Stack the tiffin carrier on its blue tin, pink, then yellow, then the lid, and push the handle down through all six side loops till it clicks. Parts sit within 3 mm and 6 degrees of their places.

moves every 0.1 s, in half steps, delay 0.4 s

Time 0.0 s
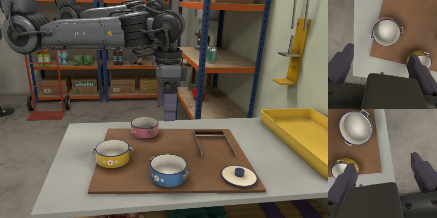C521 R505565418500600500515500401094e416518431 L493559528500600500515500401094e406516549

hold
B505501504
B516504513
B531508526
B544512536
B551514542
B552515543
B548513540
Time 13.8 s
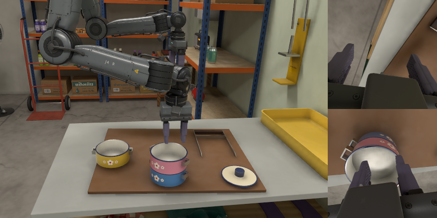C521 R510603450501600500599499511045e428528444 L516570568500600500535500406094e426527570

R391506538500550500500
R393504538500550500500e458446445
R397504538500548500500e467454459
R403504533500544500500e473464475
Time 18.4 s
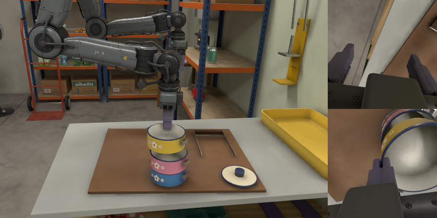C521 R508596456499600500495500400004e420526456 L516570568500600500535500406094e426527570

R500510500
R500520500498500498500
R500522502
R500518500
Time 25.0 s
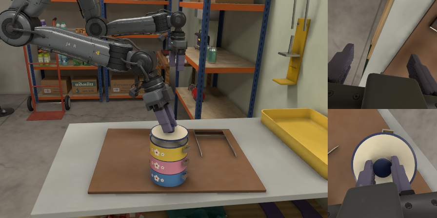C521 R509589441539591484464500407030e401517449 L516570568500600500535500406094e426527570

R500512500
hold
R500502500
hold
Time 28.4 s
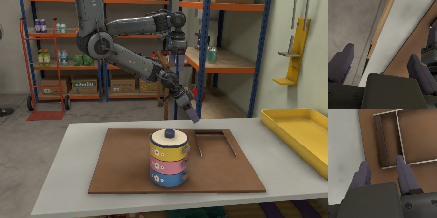C521 R539617524557582503506499400045e448529474 L516570568500600500535500406094e426528570

R540542503502500502460e583474525
R526534501500500500460
R516522497500500500460
R506512502
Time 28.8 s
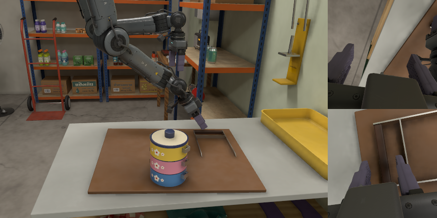C521 R549624524558582503506499400045e459527479 L516570568500600500535500406094e426528570

R500504500500500500462
hold
R498500500
R500500500
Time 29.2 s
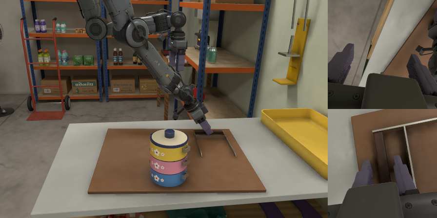C521 R555631525557582504506500400024e475520486 L516570568500600500535500406094e426528570

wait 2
R500478500
R498454498502500500500
R494436488506502500500
R493424484510504500500
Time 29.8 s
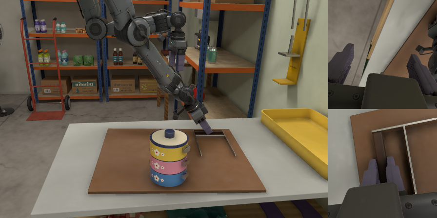C521 R555631525557582504506500400017e475520486 L516570568500600500535500406094e426528570

R491416482514504498500
R485402474520506497500
R479390463528508497500e414512437
R479382459532510497500e414504443
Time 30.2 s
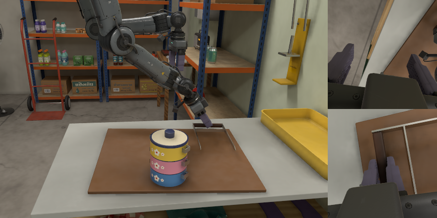C521 R553618523557582506505505400017e459528475 L516570568500600500535500406094e426528570

R481382457532510497500
R479382459532510497500
R479382459532510497500
R479382457532510497500
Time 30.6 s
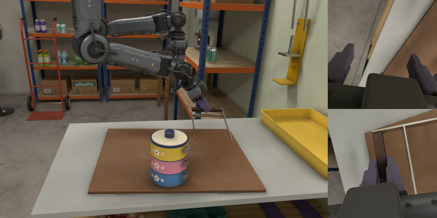C521 R548595515558579519499524403017e440530462 L516570568500600500535500406094e426528570

R476386453534510495500e438482498
R470394443538514493500e445482466
R464404431542516491500e442478452
R457420419544518487500e430468452
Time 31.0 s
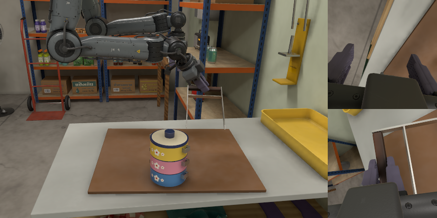C521 R543569506561572533492546412017e423527459 L516570568500600500535500406094e426528570

R453436410545520484500e417454459
R449452400547524482500e409442471
R446466394547526480500e410436489
R444476390545526480500e422438501
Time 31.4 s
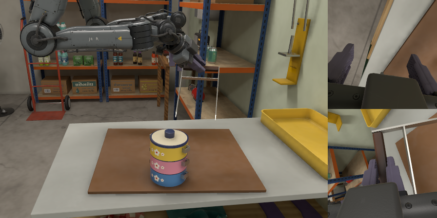C521 R535548490571556544487571431017e409522451 L516570568500600500535500406094e426528570

R446478390545526480500e432436488
R448480392543526479500e446444494
R448484396539526481500e460454497
R457498415534522485500e474470495
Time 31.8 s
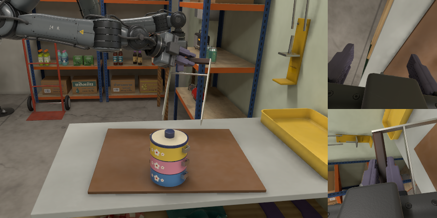C521 R522540467585529544488592463017e390508447 L516570568500600500535500406094e426528570

R470512437526516487500
R485522466514508492500
R496526490
R500516498502500500500
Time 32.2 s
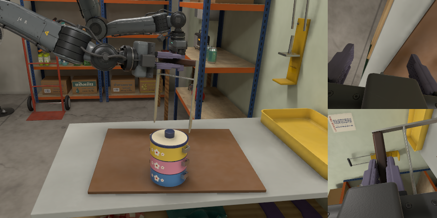C521 R512537447594508534495599491017e382499445 L516570568500600500535500406094e426527570

hold
hold
R502500502
hold
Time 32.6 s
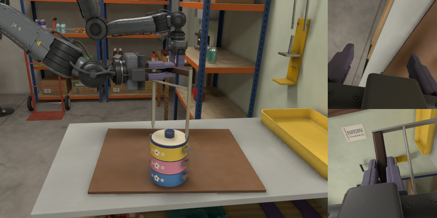C521 R509542440596500530500600500017e381499445 L516570568500600500535500406094e426528570

hold
R502500502
hold
hold
hold
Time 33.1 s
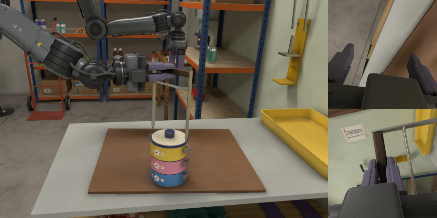C521 R509542440595500530500600500017e382499445 L516570568500600500535500406094e426528570

R500514498
R500530498
R500534500
R500532500
R500534500
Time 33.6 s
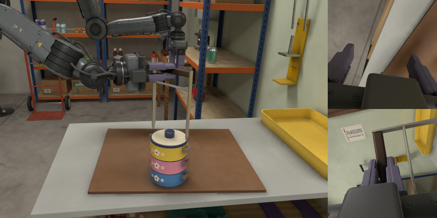C521 R509542441595500530500600500017e382500445 L516570568500600500535500406094e426528570

R502540500
R500550500
R500558500
R500562500
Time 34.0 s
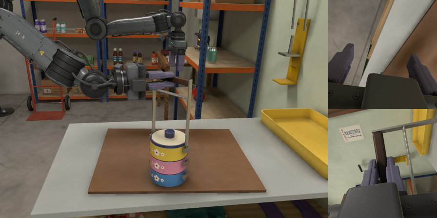C521 R509550441595500530500600500017e385503443 L516570568500600500535500406094e426528570

R502562500
R500562500
R500558500
R500544498
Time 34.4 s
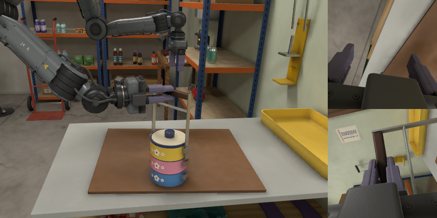C521 R509562441595500530500600500017e390508441 L516570568500600500535500406094e426528570

R500528500
R500520500
R500516500
R502516500
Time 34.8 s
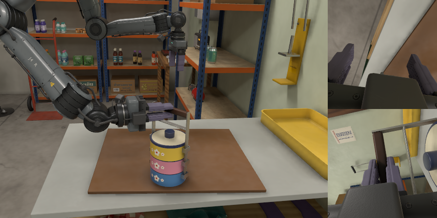C521 R509574441595500530500600500017e396512439 L516570568500600500535500406094e426528570

R498520500
R498520500498502502500
hold
hold
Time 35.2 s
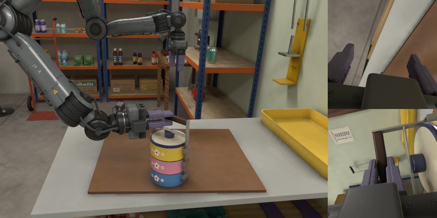C521 R510578441595500530500600501017e399513438 L516570568500600500535500406094e426528570

R498512500
R498504500
R498498498
R498492498
hold
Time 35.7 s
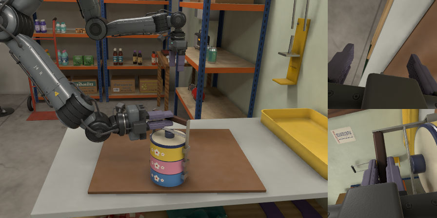C521 R510579441595498530502600502018e399514438 L516570567500600500535500406094e426528570

hold
hold
hold
R502500500
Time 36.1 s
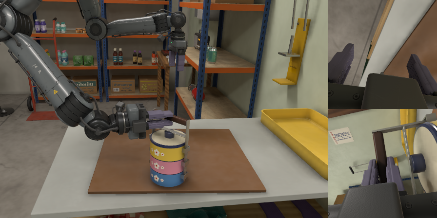C521 R509578441596501529499600500017e398513439 L516570568500600500535500406094e426528570

R502504500500500498517
R502502500
hold
hold
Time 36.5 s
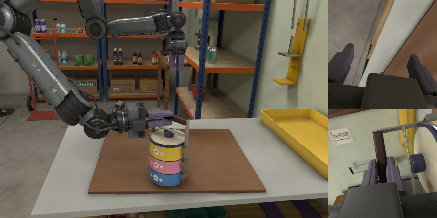C521 R509578440596501529499600500017e398513439 L516570568500600500535500406094e426528570

hold
hold
R496502498500500500511
R476500493
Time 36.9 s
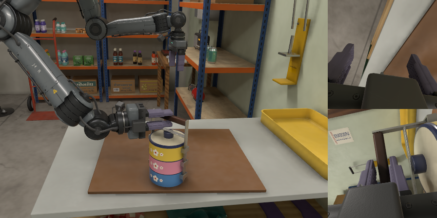C521 R510578440596500529500600500033e398513439 L516570568500600500535500406094e426528570

R449496486
R421482477
R405466471
R411458473
